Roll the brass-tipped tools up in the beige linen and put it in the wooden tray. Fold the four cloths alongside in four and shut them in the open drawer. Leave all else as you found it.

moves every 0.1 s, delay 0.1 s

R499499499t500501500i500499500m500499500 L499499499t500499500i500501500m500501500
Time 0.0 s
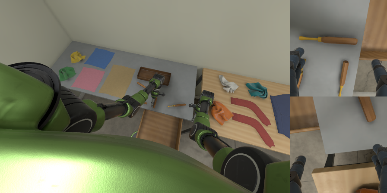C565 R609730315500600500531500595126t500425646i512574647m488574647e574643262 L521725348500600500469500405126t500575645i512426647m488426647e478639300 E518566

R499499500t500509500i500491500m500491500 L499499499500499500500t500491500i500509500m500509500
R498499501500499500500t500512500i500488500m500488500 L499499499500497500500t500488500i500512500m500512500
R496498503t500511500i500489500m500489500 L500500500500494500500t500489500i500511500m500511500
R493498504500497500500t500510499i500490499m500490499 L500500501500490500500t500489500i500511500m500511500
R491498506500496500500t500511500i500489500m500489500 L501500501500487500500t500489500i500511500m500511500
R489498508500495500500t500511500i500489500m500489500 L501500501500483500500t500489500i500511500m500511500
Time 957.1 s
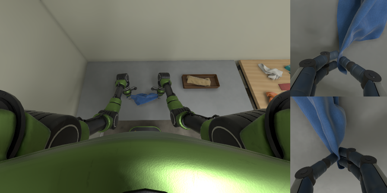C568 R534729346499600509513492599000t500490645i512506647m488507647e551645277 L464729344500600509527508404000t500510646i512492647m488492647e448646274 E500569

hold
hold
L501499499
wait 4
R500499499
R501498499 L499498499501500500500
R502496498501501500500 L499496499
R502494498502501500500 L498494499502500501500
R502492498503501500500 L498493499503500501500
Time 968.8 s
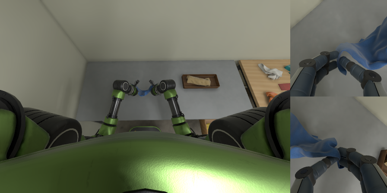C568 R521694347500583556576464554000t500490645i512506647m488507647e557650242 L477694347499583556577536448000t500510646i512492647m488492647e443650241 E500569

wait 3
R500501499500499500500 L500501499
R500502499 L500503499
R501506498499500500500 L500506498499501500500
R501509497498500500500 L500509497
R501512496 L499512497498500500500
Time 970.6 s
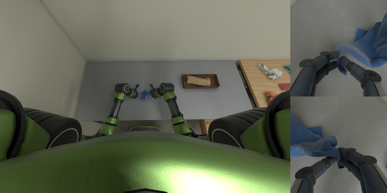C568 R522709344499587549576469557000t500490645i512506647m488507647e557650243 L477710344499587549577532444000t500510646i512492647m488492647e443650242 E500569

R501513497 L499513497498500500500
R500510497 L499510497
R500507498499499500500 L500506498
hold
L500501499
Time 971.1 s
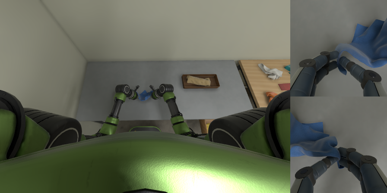C568 R522714344499588547576470558000t500490645i512506647m488507647e557650244 L476714343499588547577531444000t500510646i512492647m488492647e444650243 E500569

hold
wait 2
R500500498500501500500 L500500499499500500500
R500502497499501500500
R501505495498502500500 L500501498499500499500
R501508493497502501500 L500502497499499499500
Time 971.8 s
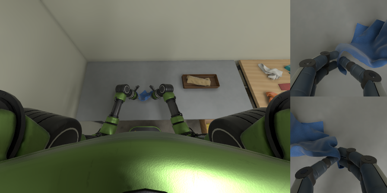C568 R523714343499589546576470558000t500490645i512506647m488507647e557650244 L476714343499588547577530444000t500510646i512492647m488492647e444650243 E500569

R501510491497502501500 L500503497498499499500
R501512490496503501500 L500504497497498499500
R501513490496503501500 L501504497
R501513490495503501500 L500504497497498499500
R501513490495503501500 L500504497
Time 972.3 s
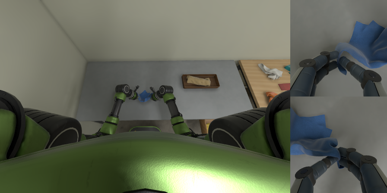C568 R523719340500591542579474556000t500490645i512506647m488507647e557650243 L476716342500590544578527444000t500510646i512492647m488492647e444650244 E500569

R501513490495504501500 L500504497497499499500
R501513489496504501500 L500504496497499499500
R501514489496504501500 L500504496497498499500
R501513489496503501500 L500504496
R501513490495503501500 L500505497497498500500
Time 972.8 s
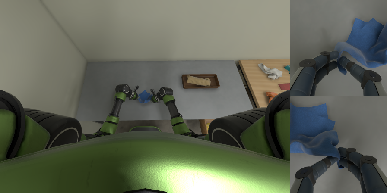C568 R523725335500594535582479554000t500490645i512506647m488507647e557650243 L476718341500592540580524445000t500510646i512492647m488492647e444650245 E500569

R500513490495503502500 L500505497
R500513490495503502500 L500504497497498499500
R501514490495503501500 L500504497
R501513490496503501500 L500504497497498499500
R501512490496503501500 L500504497
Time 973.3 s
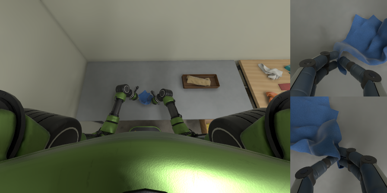C568 R524731331500596529584485551000t500490645i512506647m488507647e557650244 L476720340500593537581521446000t500510646i512492647m488492647e444650246 E500569

R501511491496503501500 L500503498498499499500
R501508493 L500502498498499499500
R500505495
R500503497499501500500
hold
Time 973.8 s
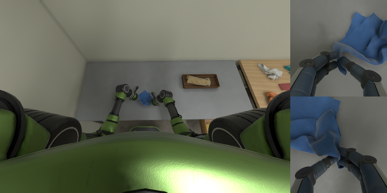C568 R524735329500597525586488549000t500490645i512506647m488507647e557650244 L476721339500594534582519447000t500510646i512492647m488492647e445650247 E500569

hold
hold
L500500499
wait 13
R500499499t500508497
R501498499t500503498i500498498m500498498
R502497499t500492500i500510499m500509499
R502496499t500485500i500517499m500517499
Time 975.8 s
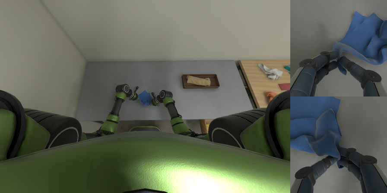C568 R524735328500597524586488549001t500489645i512508647m488508647e557650244 L476721339500594534582519447000t500510646i512492647m488492647e445650247 E500569

Rt500484501i500517500m500517500
R501497499t500490500
R501498499m500505500
hold
hold
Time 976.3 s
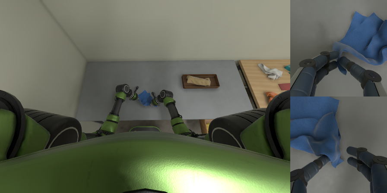C568 R525734328500597524586488549033t500474645i512524647m488524646e557650244 L476721339500594534582519447000t500510646i512492647m488492647e445650247 E500569

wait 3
R501497499
R502494499 L500499499500500499500
R504487500499501500500 L500500499500500498500
R506480500498501500500 L499500498500501497500
R507474502497502500500 L499500498499501495500
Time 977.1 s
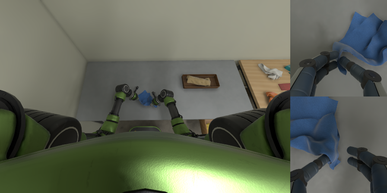C568 R525731328500597523587488548033t500474645i512525647m488524646e557650243 L476721339502594534583518447000t500510646i512492647m488492647e445650247 E500569

R506471504496502501500 L499500498499501494500
R502473511494503501500 L499500499499501492500
R497478518493504501500 L498501499499501491500
R491485524493504500500 L498500499499501491500
R487491528494504500500 L498500499499501492500
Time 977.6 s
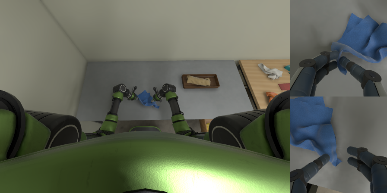C568 R526721334500599515589493545033t500474645i512525647m488524646e555650249 L476722339513594532583507445000t500510646i512492647m488492647e445650247 E500569

R484494529495504500500 L499500499499501493500
R482496529496504501500 L499500499499501494500
R480497527496504501500 L499500498499501494500
R479498526496504501500 L499500498499501493500
R477501524496503500500 L499500498499501492500
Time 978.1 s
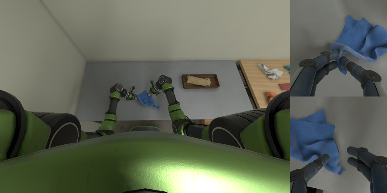C568 R519719344500600509591496541033t500474645i512525647m488524646e553649261 L476722339522593530583499444000t500510646i512492647m488492647e445650248 E500569

R476504523497502500500 L498500499499502492500
R475509520497502500500 L498500499499502492500
R475512518497502500500 L498501499499501493500
R475516514497502500500 L499501498499501493500
R475517512498502500500 L499501498499501494500
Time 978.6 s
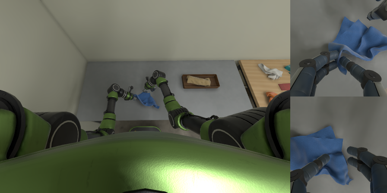C568 R509723353501600503593498538033t500474645i512525647m488524646e548646276 L475722338532590528581489442000t500510646i512493647m488492647e445650249 E500569

R477517509498502501500 L499500498499501494500
R480516508499502501500 L499500499499501495500
R485512505 L500500499499500496500
R490508503500501500500
R495504501
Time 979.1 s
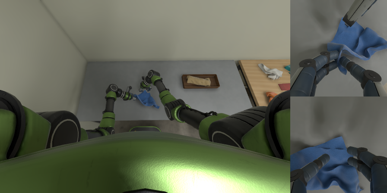C568 R500730357500600501594500535033t500474645i512525647m488524646e543640287 L475723338540588526579482442000t500510646i512493647m488492647e445650251 E500569

hold
hold
R500499499
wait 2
R500501499
R500503499
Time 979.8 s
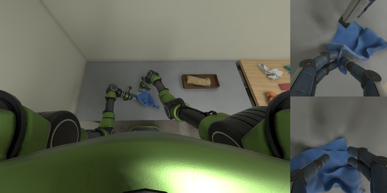C568 R500730358500600501594499535033t500474645i512525647m488524646e542640288 L475723338540588526579482442000t500510646i512493647m488492647e445650251 E500569

R500506500
R499509500499501500500
R499512500
R499514499500502501500
R499515500
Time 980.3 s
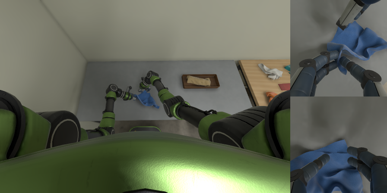C568 R499735358500600500594500534033t500474645i512525647m488524646e541638292 L475723338540588526579482442000t500510646i512493647m488492647e445650251 E500569

R499516499500502500500
R499515499 L500499499
R499513499500501500500
R499509499
R500506499
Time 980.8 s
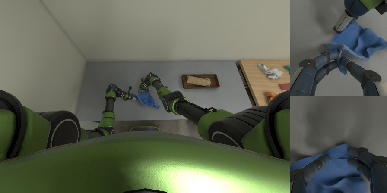C568 R499740358500600500595500532033t500474645i512525647m488524646e539635296 L475723338540588526579482442000t500510646i512493647m488492647e445650251 E500569

hold
hold
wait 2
R500500499
hold
R500501499
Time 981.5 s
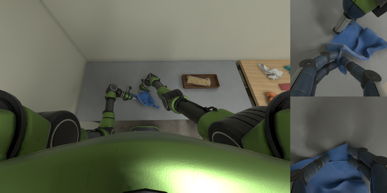C568 R499742358500600500595500532033t500474645i512525647m488524646e538634299 L475723338540588526579482442000t500510646i512493647m488492647e445650251 E500569

R501502499
R501502499
hold
hold
Rt500501501
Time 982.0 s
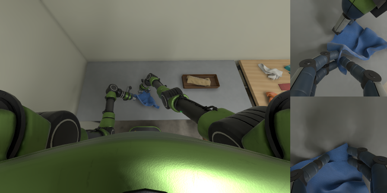C568 R499743359500600500595500532033t500474645i512524646m488524646e537632301 L475723338540588526579482442000t500510646i512493647m488492647e445650252 E500569

hold
Rm500501501
hold
R501501498
Rt500505500i500496500m500496500
Rt500506500i500495500m500495500
R501500498t500506500m500495500
Rt500506500i500495500m500495500
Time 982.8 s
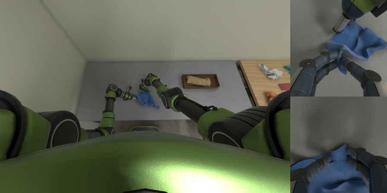C568 R498742359500600500595500532025t500479646i512521646m488521646e537632301 L475723338540588526579482442000t500510646i512493647m488492647e445650252 E500569

Rt500505500i500495500m500495500
R501501498t500505500i500495500m500495500
Rt500505500i500495500m500495500
Rt500505500i500495500m500495500
Rt500505500i500495500m500495500
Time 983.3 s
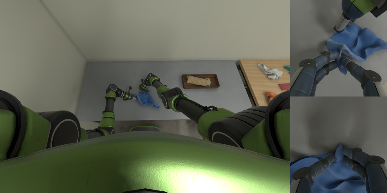C568 R498742359500600500595500532009t500488645i512513646m488514646e537632301 L475723338540588526579482442000t500510646i512493647m488492647e445650252 E500569

R501500498t500505500i500495500m500495500
Rt500505500i500495500m500495500
Rt500505500i500495500m500495500
R501501498t500505500i500495500m500495500
Rt500503500i500495500m500495500
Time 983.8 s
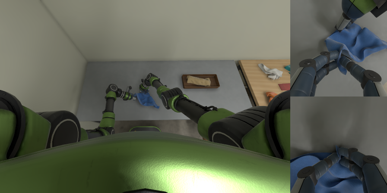C568 R498742359500600500595500532000t500493646i512508647m488509647e538632300 L475723338540588526579482442000t500510646i512493647m488492647e445650252 E500569

R501501498t500500499i500494499m500494499
Rt500500499i500492499m500498499
R501501498t500504498i500496498m500497498
R501500498t500509497i500495497m500495498
Rt500512495i500493496m500492497
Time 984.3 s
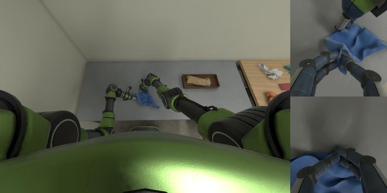C568 R498742358500600500595500532000t500492646i512506647m488507647e538632300 L475723338540588526579482442000t500510646i512493647m488492647e445650252 E500569

hold
R501501498
hold
hold
hold
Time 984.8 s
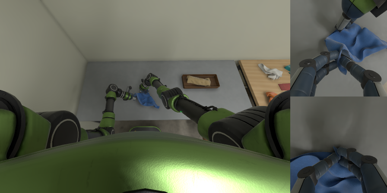C568 R498742359500600500595500532000t500493646i512506647m488507647e538632301 L475723338540588526579482442000t500510646i512493647m488492647e445650252 E500569

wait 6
R501500498
hold
R501501498
hold
hold
hold
hold
